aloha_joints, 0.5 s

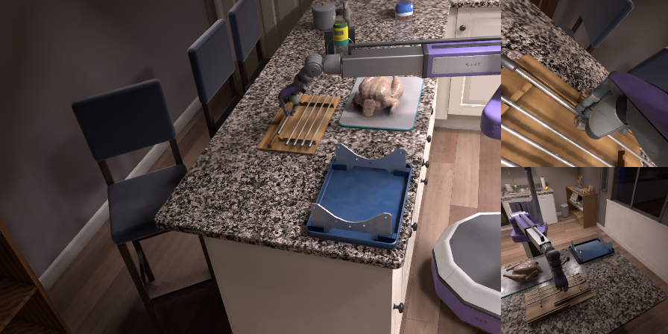R joints -28 91 254 -9 -55 15, 800 395 80, 0 0 -100, 96 28 0, 2, tips 15 39 122, 24 56 121, 7 56 123, -8 29 69, -17 31 61. Torso joints 672. Base. Camera -232 1699 1072, 57 -57 -59, -78 -61 -16
[-0.493, 1.596, 0.254, -0.152, -0.964, 0.255, 0.02, 0.015, 0.039, 0.122, 0.024, 0.056, 0.121, 0.007, 0.056, 0.123, -0.008, 0.029, 0.069, -0.017, 0.031, 0.061, 0.672, 0.000, 0.000, 0.000]

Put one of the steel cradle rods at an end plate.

[-0.552, 1.706, 0.218, -0.197, -1.049, 0.306, 0.00, 0.015, 0.045, 0.119, 0.023, 0.053, 0.121, 0.006, 0.052, 0.121, -0.008, 0.029, 0.067, -0.016, 0.031, 0.062, 0.672, 0.000, 0.000, 0.000]
